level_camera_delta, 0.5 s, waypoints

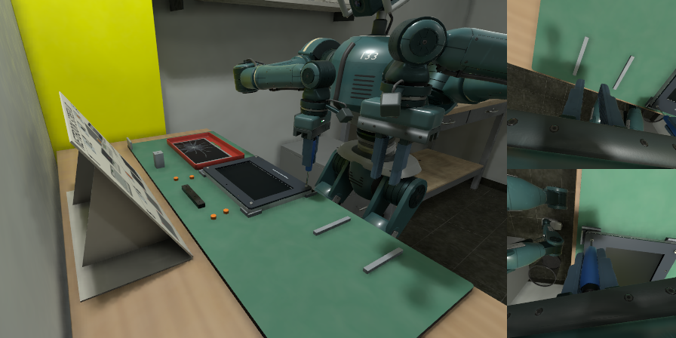R 148 284 693, 0 100 0, -59 0 -81, 17. L 231 210 453, 0 100 0, -65 0 76, 22. Base. Camera 392, 1 41 91, 100 -2 0

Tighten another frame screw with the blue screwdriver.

R500494499500435500483 L500501499500500500500 B500500500
